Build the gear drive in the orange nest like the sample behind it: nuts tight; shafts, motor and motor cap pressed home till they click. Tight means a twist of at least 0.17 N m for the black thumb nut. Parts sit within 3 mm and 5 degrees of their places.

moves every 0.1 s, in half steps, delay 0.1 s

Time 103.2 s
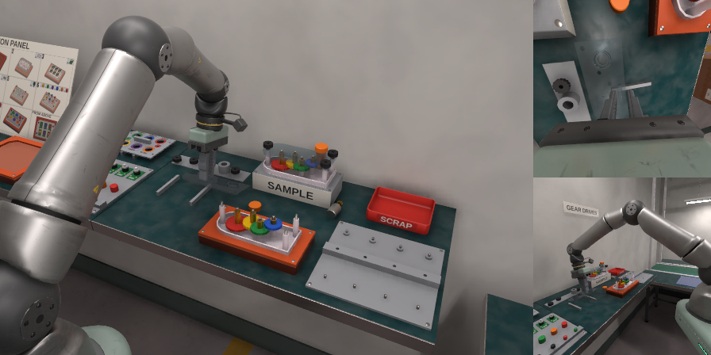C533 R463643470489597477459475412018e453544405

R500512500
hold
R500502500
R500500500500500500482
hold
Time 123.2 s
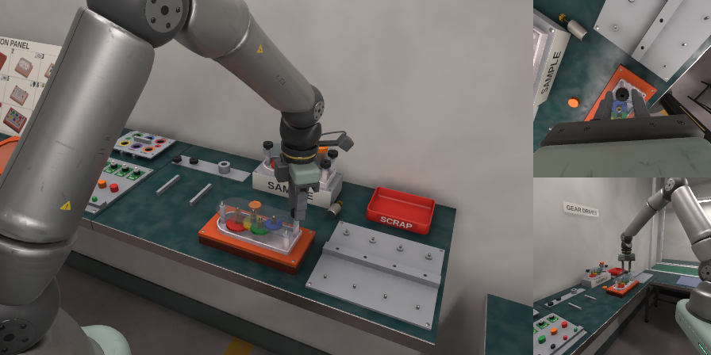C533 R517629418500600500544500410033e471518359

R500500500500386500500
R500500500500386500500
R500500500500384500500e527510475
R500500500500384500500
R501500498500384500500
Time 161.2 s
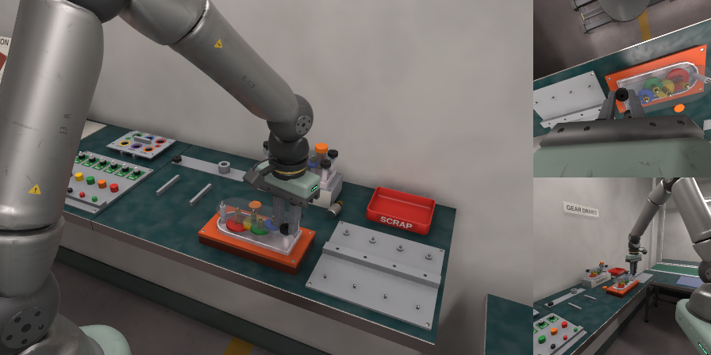C533 R511629405500600500424500565023e454512365

hold
R500502500500460500510
R500502500500420500500
R500500500500400500500
R500498500500392500500e517500478
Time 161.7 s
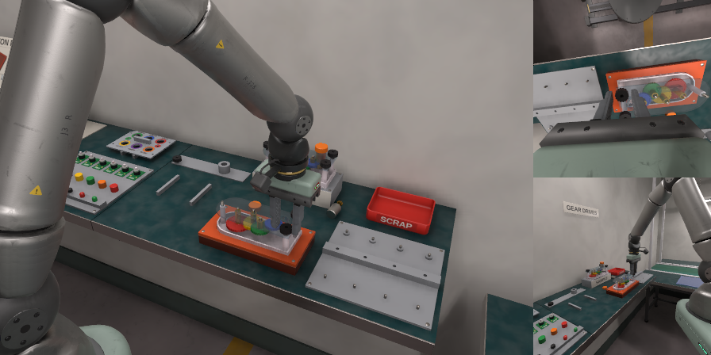C533 R511629405500600500405500530033e456512363

R500498500500390500500
R502500501500392500500
R499500502500392500500
R500500500500392500500
R501500498500392500500e519500479
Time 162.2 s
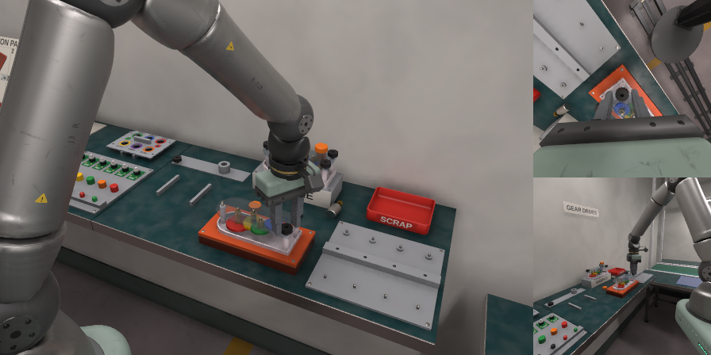C533 R511629405500600500427500432033e460512358

R500500500500392500500
R500500500500392500500
R500500500500390500500
R500500500500390500500e519504479
R500500500500392500500
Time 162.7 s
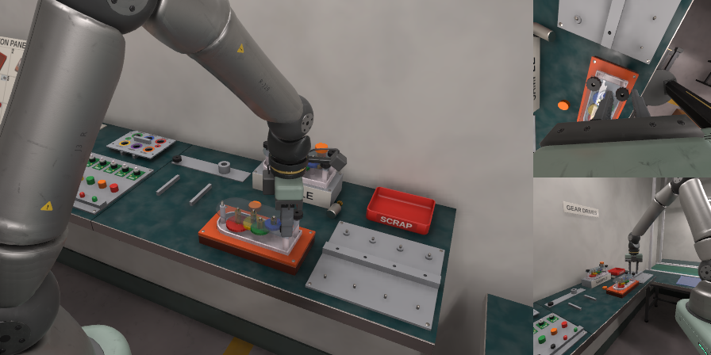C533 R511629405500600500523500403033e465513352

R500500500500392500500
R500500500500392500500
R500500500500392500500e520506477
R500500500500392500500
R500500500500392500500
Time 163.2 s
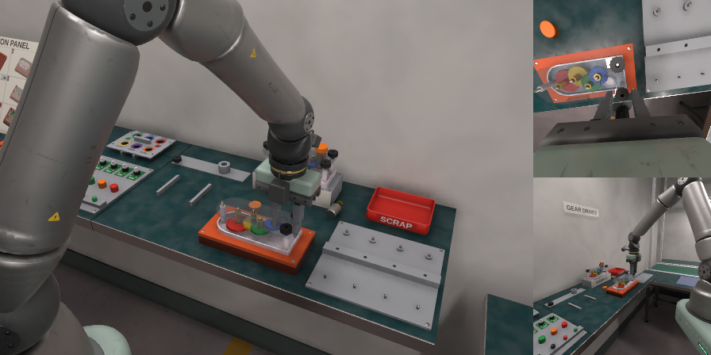C533 R511629405500600500596500471033e470514347

R500500500500390500500e524508475
R500500500500390500500
R501500498500392500500
R500500500500392500500e526514472
R500500500500392500500
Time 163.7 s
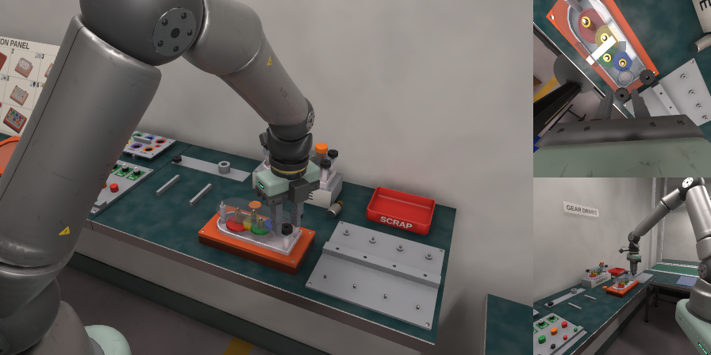C533 R511629405500600500573500569033e477517340

R500500500500392500500
R500500500500392500500e530520470
R500500500500398500500
R500500500500418500486
R499500502500488500500
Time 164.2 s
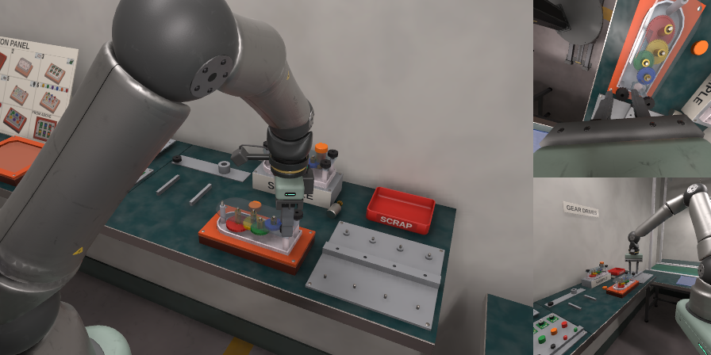C533 R511629405500600500481500598033e484523333

R500502500500558500500
R500502500500594500500e475480522
R500502500500606500500
R500502500500610500500
R500502500500610500500
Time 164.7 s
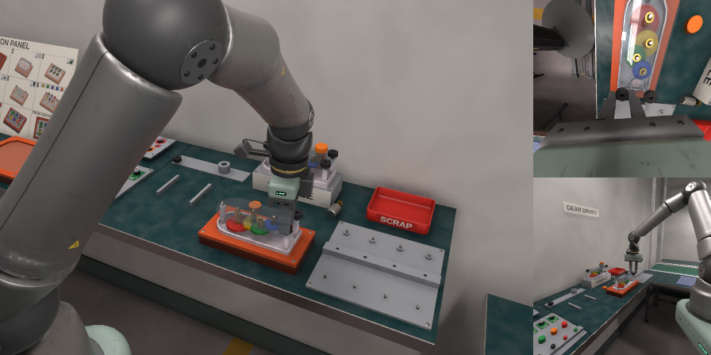C533 R511629405500600500545500589023e478518339

R500502500500610500500e474486524
R500502500500610500500
R500502500500608500500
R500502500498608499500
R500502500498608499500e481494521
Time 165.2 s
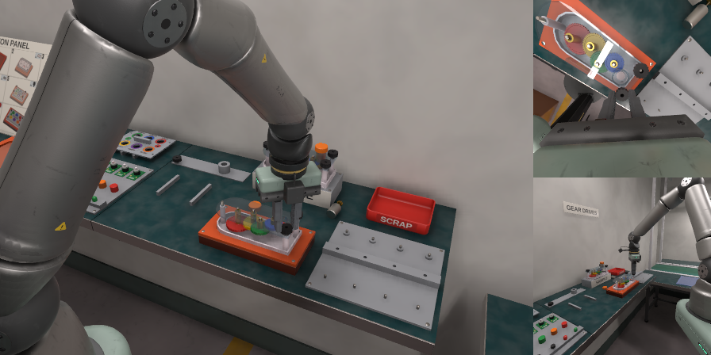C533 R511629405500600500600500505023e470514346

R500502500500608500500
R500502500500610500500
R500502500500610500500
R500502500500608500500
R500502500500608500500e485496514
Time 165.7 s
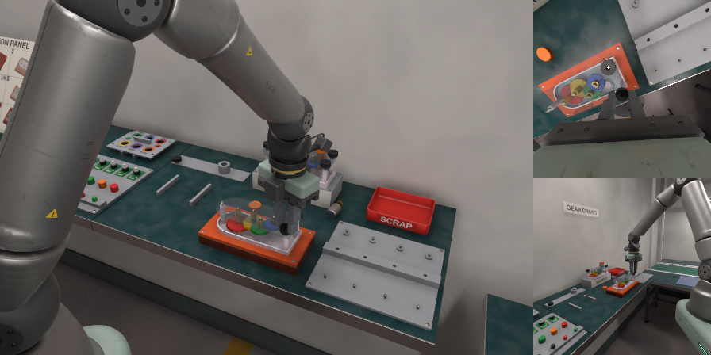C533 R511629405500600500554500416023e465513352

R500502500500608500500
R500502500500610500500
R500502500500610500500
R500502500500608500500
R500502500500608500500e488500514
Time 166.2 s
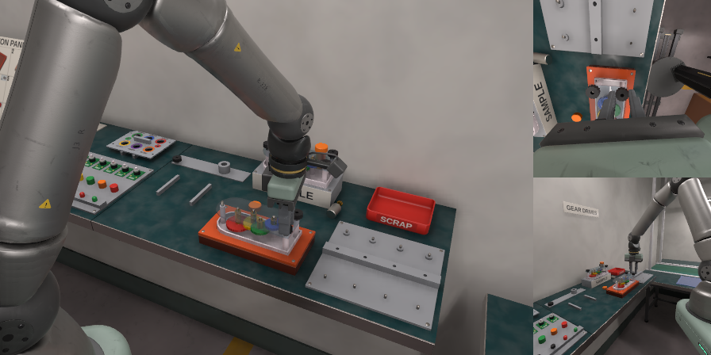C533 R511629405500600500454500411023e460512357

R500502500500608500500
R500502500500608500500
R500502500500610500500
R500502500500610500500
R500502500500608500500e488500514
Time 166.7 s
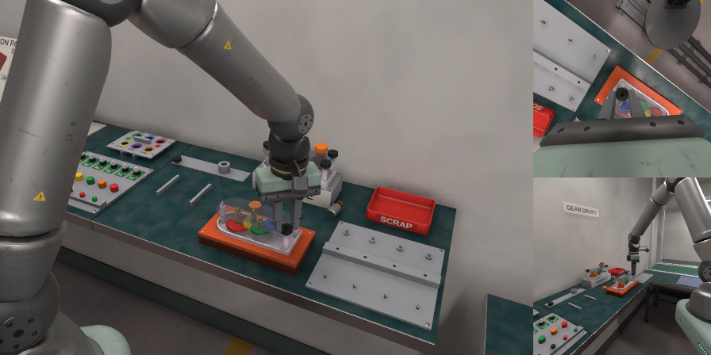C533 R511629405500600500400500496023e456512362

R500502500500602500500
R500502500500588500500
R500502500500552500500
R500502500500518500500
hold
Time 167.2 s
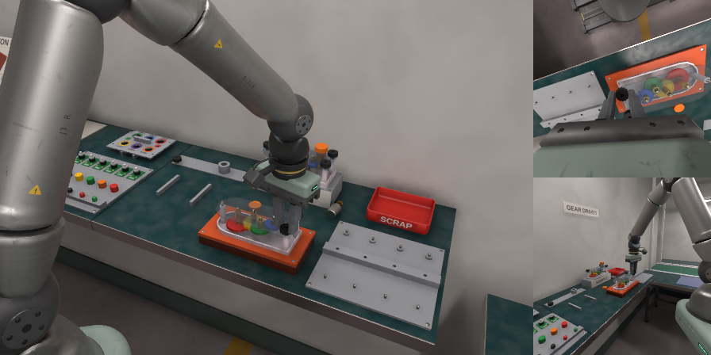C533 R511629405500600500423500564023e454512365

hold
R500502500500458500510
R500502500500414500500
R500502500500392500500e518498481
R500502500500386500500
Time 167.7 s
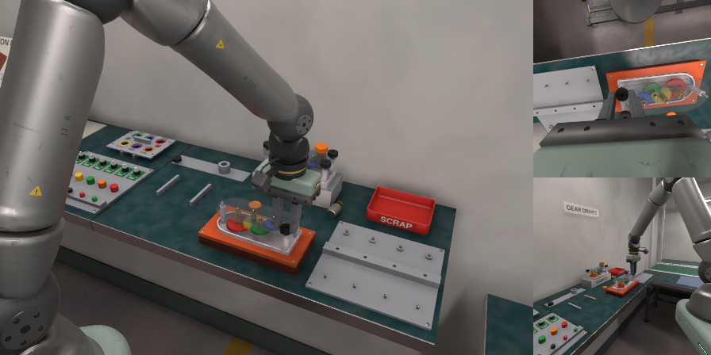C533 R511629405500600500404500529023e456512362

R500502500500382500500
R500502500500380500500
R500500500500382500500e519500479
R500500500500384500500
R500500500500384500500
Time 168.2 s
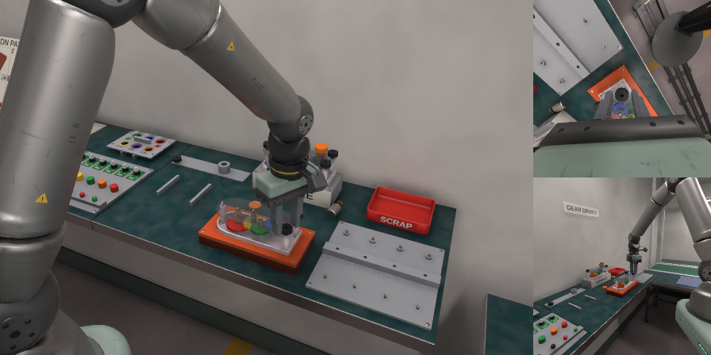C533 R511629405500600500433500426033e461512357

R500500500500384500500
R500500500500386500500e520504477
R500500500500386500500
R500500500500384500500
R500500500500384500500
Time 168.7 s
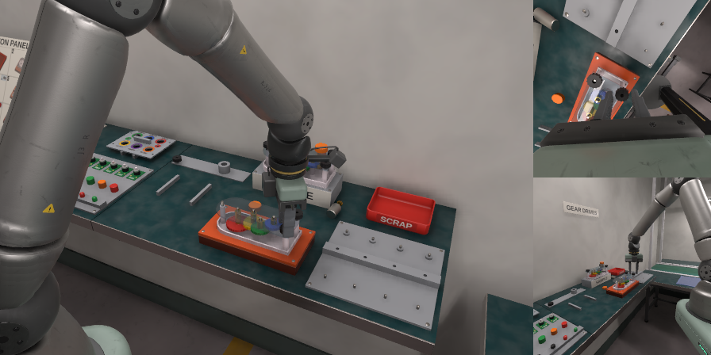C533 R511629405500600500537500407033e465513352

R501500498500386500500
R500500500500384500500e524506475
R499500502500384500500
R500500500500384500500
R500500500500384500500
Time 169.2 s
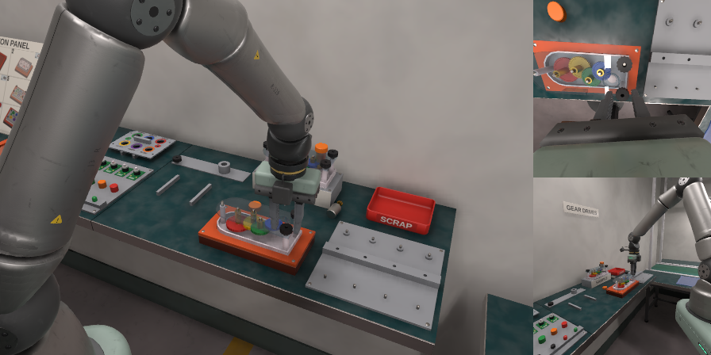C533 R511629405500600500600500492033e471515346

R501500498500386500500e528512473
R500500500500386500500
R500500500500384500500
R500500500500384500500e531520468
R500500500500386500500
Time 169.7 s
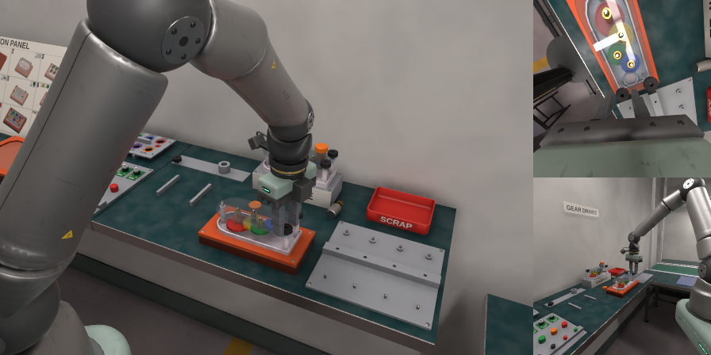C533 R510629405500600500551500586033e479519338

R500500500500392500500
R499500502500414500467
R500502500500484500500
R500502500500556500500e488490511
R500502500500594500500
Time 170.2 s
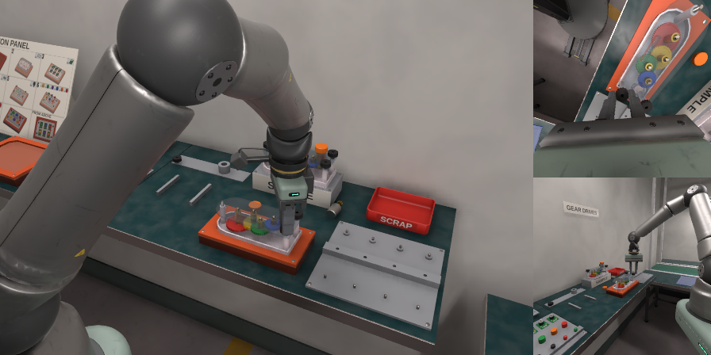C533 R511629405500600500496500600023e482521335

R500502500500606500500
R500502500500608500500
R500502500500608500500
R500502500500608500500e474486524
R500502500500608500500
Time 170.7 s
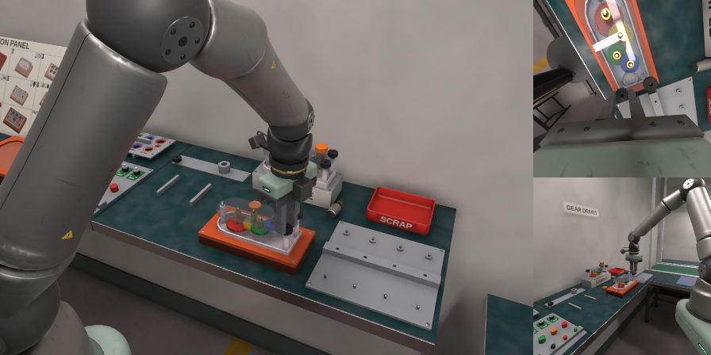C533 R511629405500600500583500556023e474516343

R500502500500608500500
R500502500498608499500
R498502499498608499500e480494518
R498502499500608500500
R500502500500608500500
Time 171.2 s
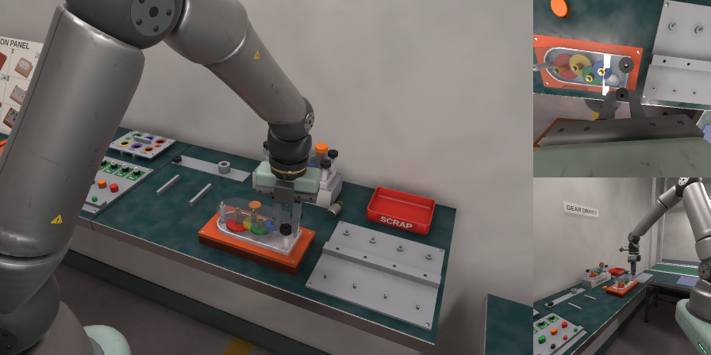C533 R511629405500600500590500456023e468514349

R500502500500608500500
R498502499500608500500
R498502499500608500500
R498502499500608500500e489498517
R500502500500608500500
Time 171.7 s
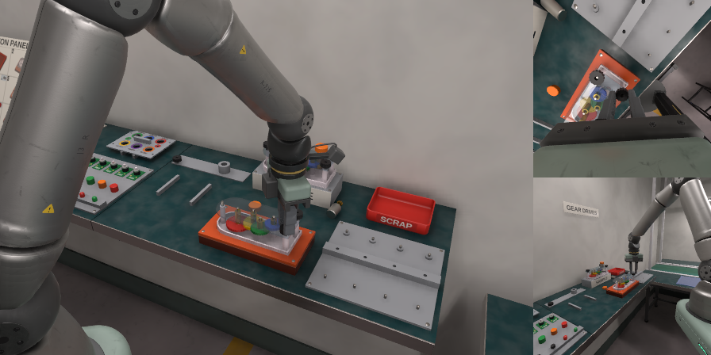C533 R511629405500600500508500400023e463513354

R500502500500608500500
R500502500500606500500
R500502500500600500500
R500502500500588500500
R500502500500554500500
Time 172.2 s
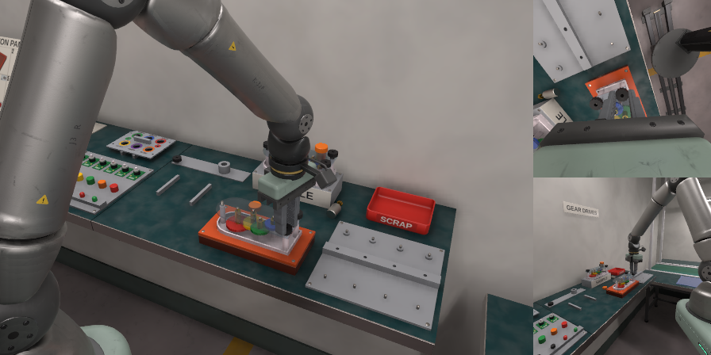C533 R511629405500600500421500439023e459512359

hold
R500502500500504500500
Re506500495
hold
hold
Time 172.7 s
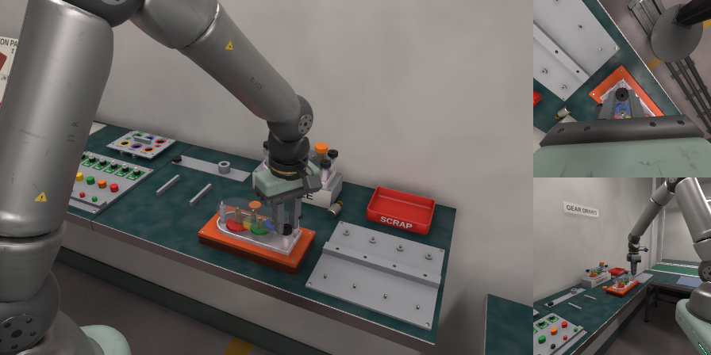C533 R511629405500600500412500452023e459512359

R500502500500526500500
R500502500500546500500
R500502500500534500500
hold
R500502500500504500500
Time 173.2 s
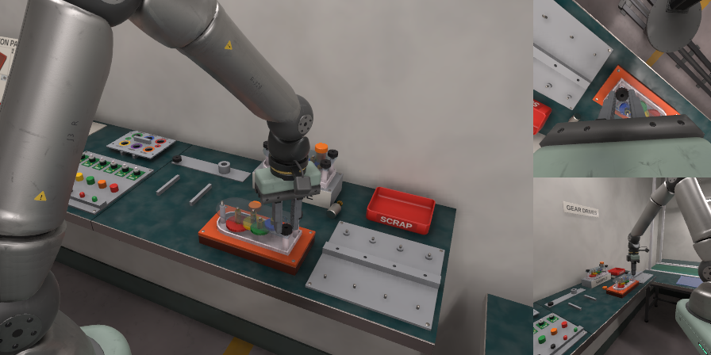C533 R511629405500600500404500472023e458512360

hold
hold
R500502500500500500510
hold
hold
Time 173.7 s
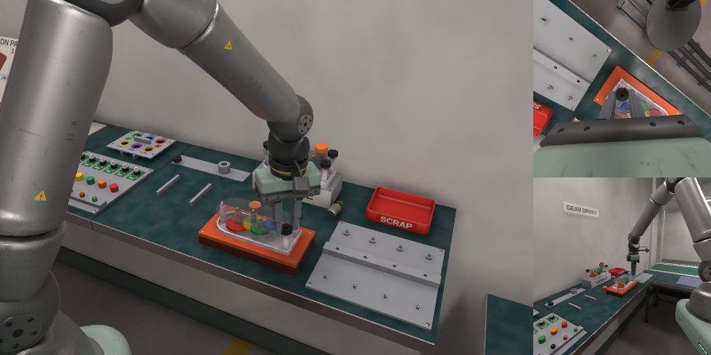C533 R511629405500600500404500473033e458512360

hold
R500496500
R500482500
R495468507500496500500
R470476540500470500500
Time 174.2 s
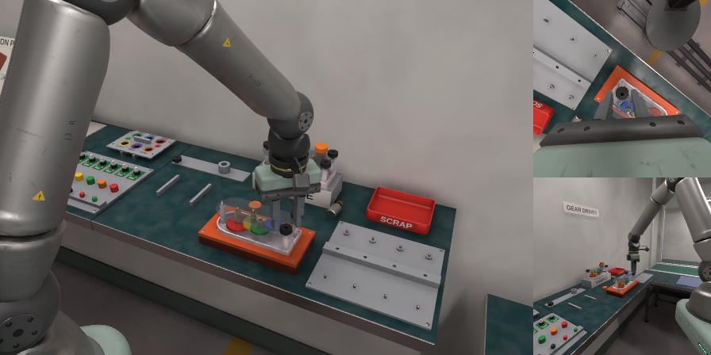C533 R510626406500600500404500471033e456511359

R445492577500442500500
R431500594500428500500
R426500597500424500500
R427500600500422500500e504516534
R427502600500422500500
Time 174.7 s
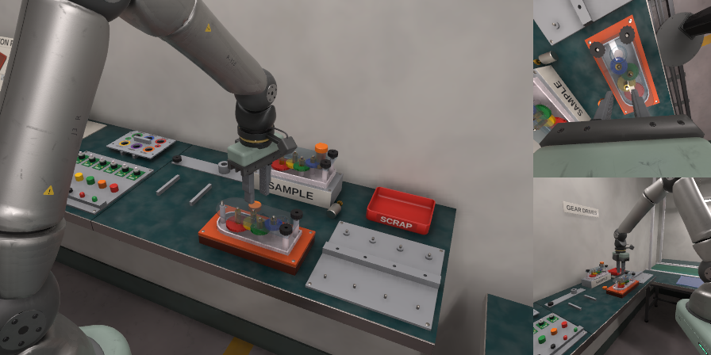C533 R492625431501600500443500418033e455514367

R428500599502424501500
R424500601502424501500
R426500597500424500500
R426500597500424500500
R427502600500422500500e508544559
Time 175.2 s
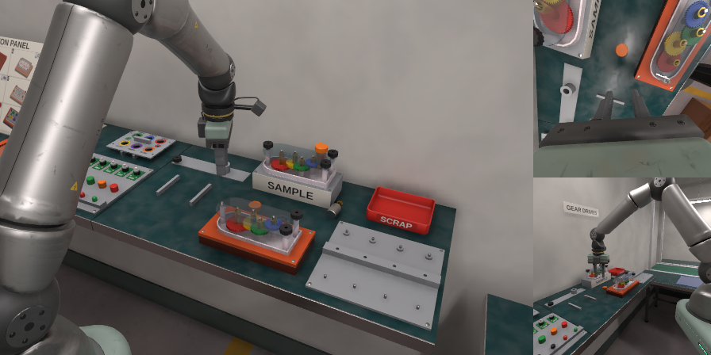C533 R471624458500600500514500401033e455522381

R428504599500422500500
R428504599502424501500
R425508599502424501500
R428516599500424500500
R429526597500424500500
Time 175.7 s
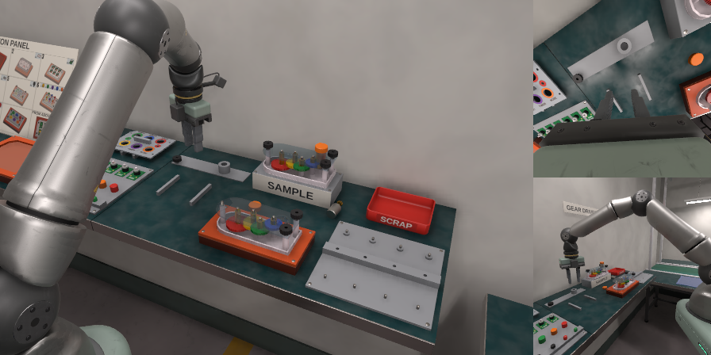C533 R451627486500600499578500437033e453539401

R434542590502422501500
R440558580502424501500
R459566557501436498500
R477564530501452498500
R494538513502474501500
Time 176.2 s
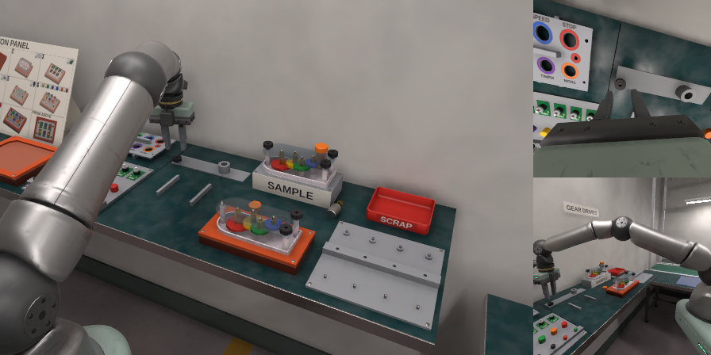C533 R437642504500600499600500496033e446562417

R499512504502492501500e509510501
hold
hold
R500514500
R501524498
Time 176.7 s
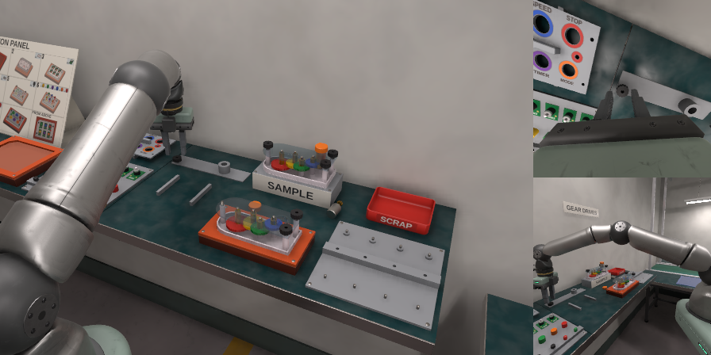C533 R437644505500600500600500500033e447564418

R500520500
R500510500
R500508500
R502510501
hold
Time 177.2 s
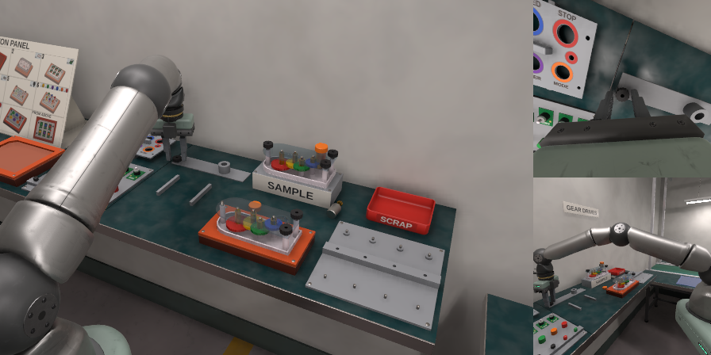C533 R437648505500600500600500499033e447566418

hold
R498498499500500500468
R500500500
R500500500
hold
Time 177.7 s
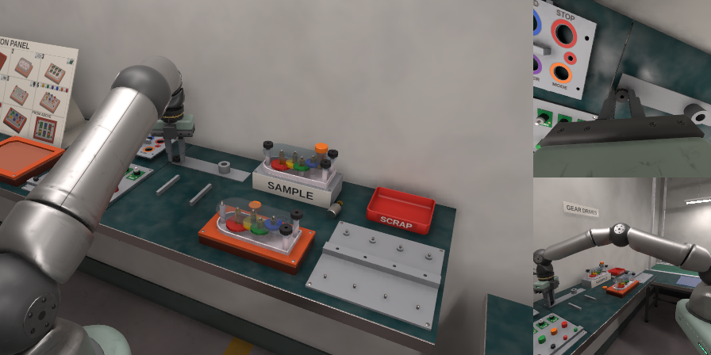C533 R437648505500600500600500499023e447566418

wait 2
R500492500
R502480497500494500500
R508450484500468500500
R519424465500438500500
R533424440500424500500
R544444418500420500500e567422430
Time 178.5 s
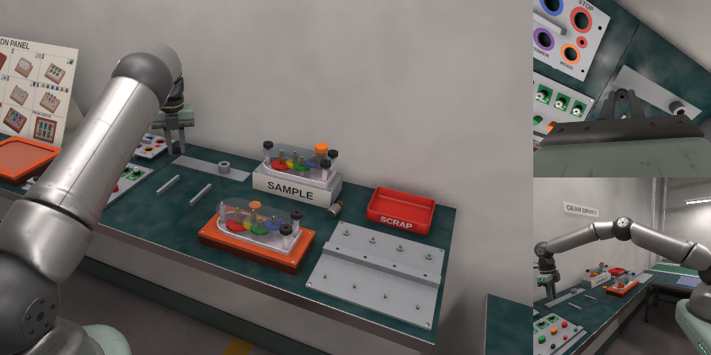C533 R440636499500600500595500532023e454552410

R550460406500418500500e573430421
R552472402499418502500
R553482401497418501500
R554488399498418499500
R553492398500418500500e557464413
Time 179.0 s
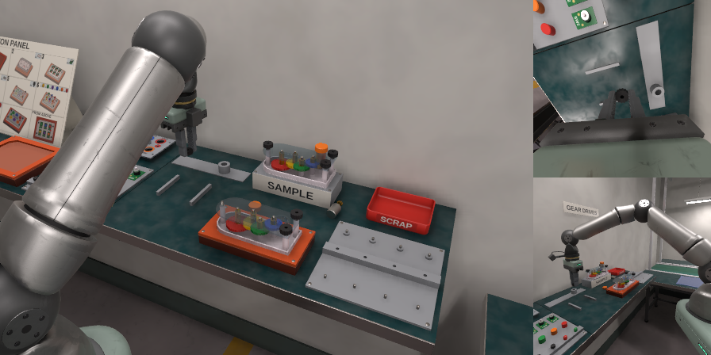C533 R455627473500600500544500590023e471535387

R554498399499416502500e558472411
R556500400497416501500e551478411
R554500399498418499500e546484408
R553500398500418500500e544488404
R551500404500422500500e538492405
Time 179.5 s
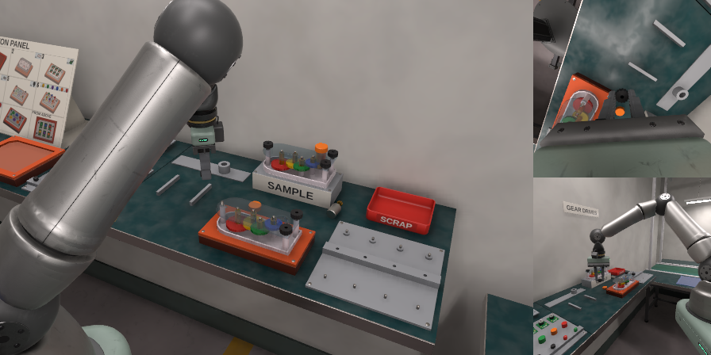C533 R470627444500600500466500594023e485529360

R542500424500438500500
R528500449499458502500
R512500475497478501500
R505500493
hold
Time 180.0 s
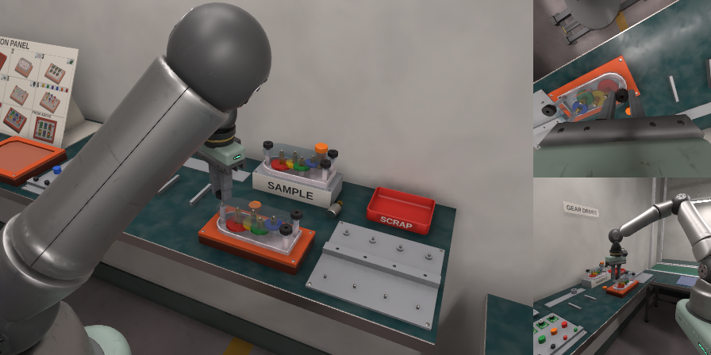C533 R477626429500600500430500572023e490529348

R500500500500500500500
R500502500
R500506500
R500510500
R499514502
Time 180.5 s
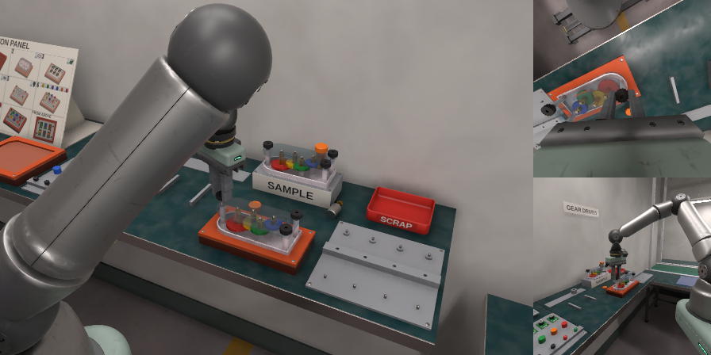C533 R478628429500600500430500572023e490530349

R499516502500506500500
R500510500500540500500
R500502500501578498500
R500502500500598500500e463470511
R500502500500608500500
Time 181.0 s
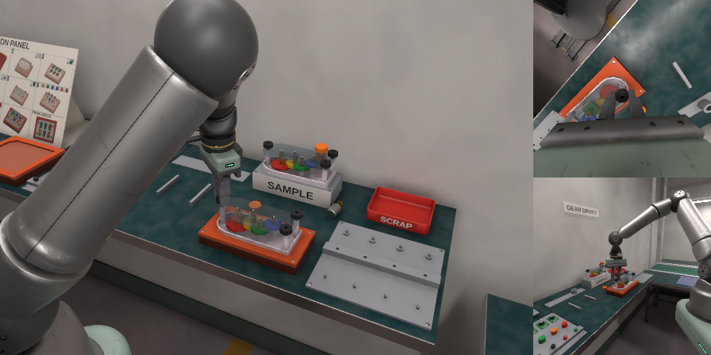C533 R477630429500600500474500596023e485525351

R500502500500610500500
R500502500500610500500e458474515
R500502500500610500500
R500502500500610500500
R500502500500610500500e463482516
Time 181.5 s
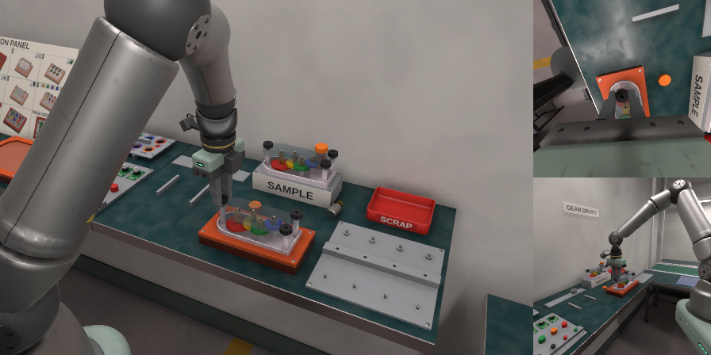C533 R477630429500600500572500570023e472518356

R500502500500610500500
R500502500500610500500
R502502501500612500500
R502502501500612500500e474492514
R502502501500610500500
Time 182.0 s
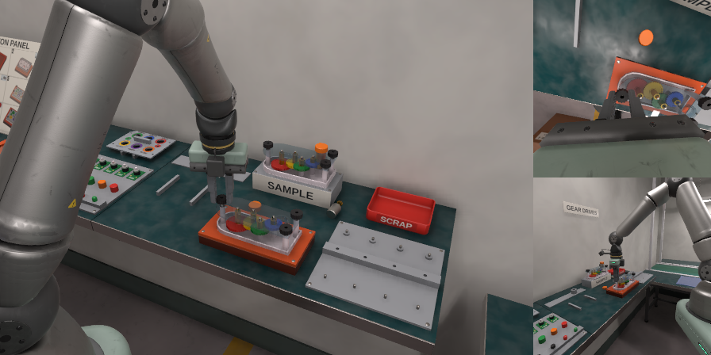C533 R477630429500600500596500471023e463514360

R502502501500610500500
R502502501500610500500
R502502501500610500500
R502502501500610500500e480498511
R502502501500610500500
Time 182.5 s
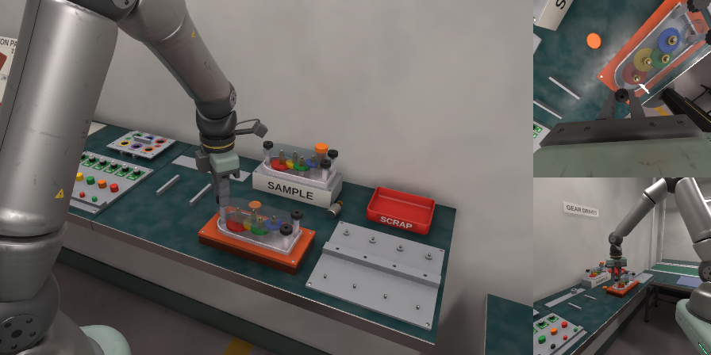C533 R477630429500600500521500402023e455512364

R502500501500610500500
R502500501500610500500
R500500500500610500500
R500500500500604500500e486498507
R500500500500590500500
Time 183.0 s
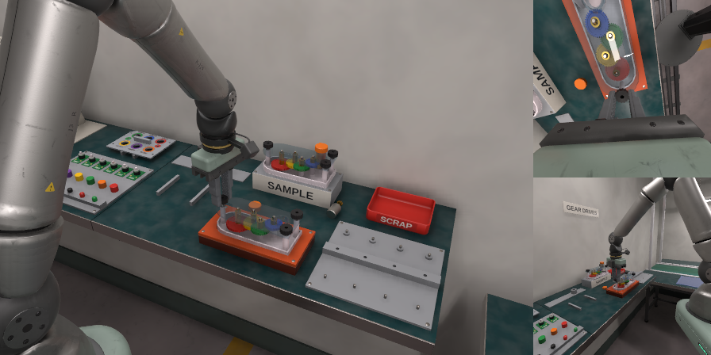C533 R477630429500600500426500433023e449512367

R500500500500554500500
hold
R500500500500502500500
hold
R500500500500494500510
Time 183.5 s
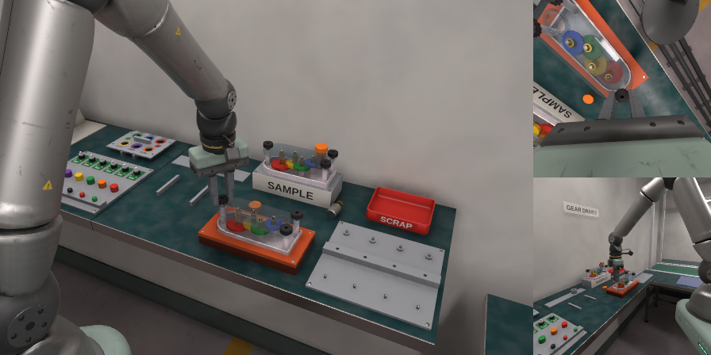C533 R477630429500600500412500452023e448512367

R500500500500458500500
R500500500500420500500
R501502498500400500500
R500502500500392500500e525502488
R500500500500388500500
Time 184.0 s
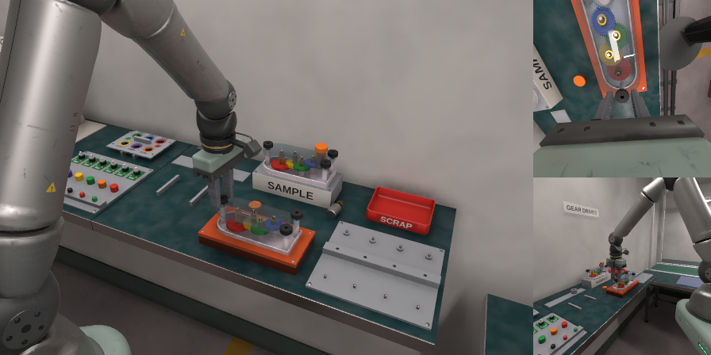C533 R477630429500600500466500406033e452512365

R500500500500386500500
R500502500500388500500
R500502500500388500500e528506488
R500500500500388500500
R500500500500388500500
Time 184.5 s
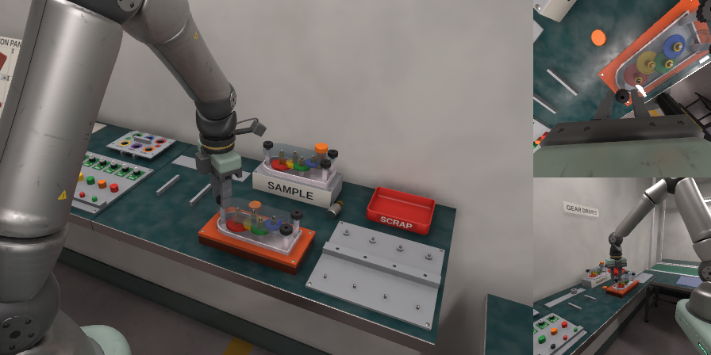C533 R477630429500600500568500427033e459513362

R500500500500386500500e531510487
R500500500500388500500
R501500498500388500500
R500502500498386499500e536514486
R502502501500388500500
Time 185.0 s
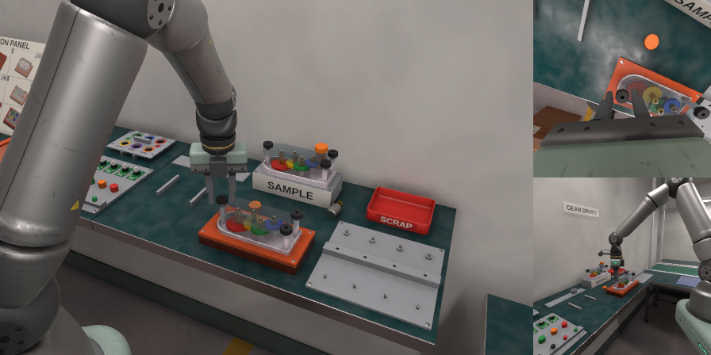C533 R477630429500600500596500527033e468516358

R500500500500388500500
R500500500500388500500e540518484
R500502500500388500500
R500502500500388500500e546526483
R498500499500386500500
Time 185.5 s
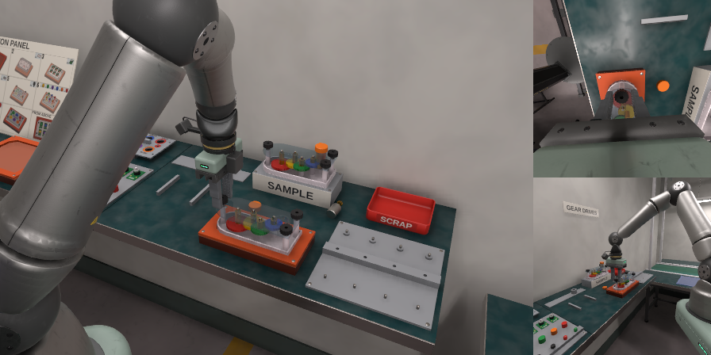C533 R477630429500600500522500598033e479522354

R500500500500388500500
R500502500500390500500
R500502500500394500500e546536485
R500500500500414500487
R500500500500484500500
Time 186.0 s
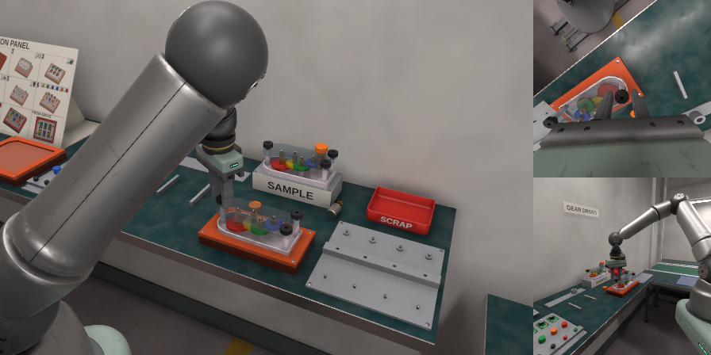C533 R477630429500600500430500571023e491530350

R500500500500558500500
R500500500500596500500
R500500500500606500500e459470513
R500500500500608500500
R500500500500608500500
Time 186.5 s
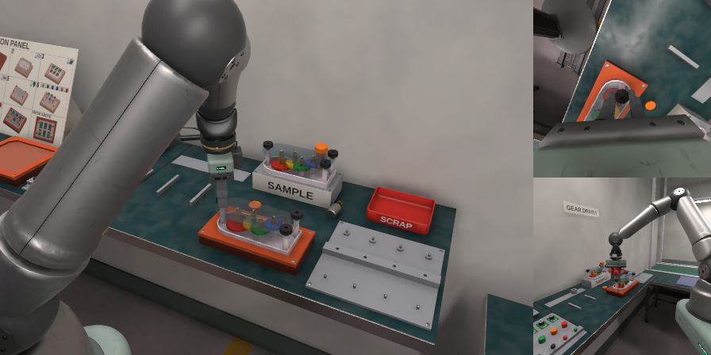C533 R477630429500600500504500600023e481523353

R500500500500610500500
R500500500500610500500e463478516
R500500500500608500500
R500500500500608500500
R500500500500608500500
